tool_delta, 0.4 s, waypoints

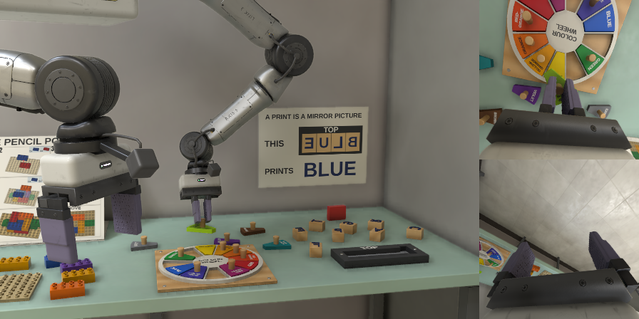R -169 180 587, 6 100 2, -50 5 -87, 94. L -91 325 1208, 10 92 -38, -97 0 -25, 14. Base. Camera 413, 0 15 99, 100 1 0

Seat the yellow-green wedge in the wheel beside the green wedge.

R500500500 L523524519488500528486 B500500500
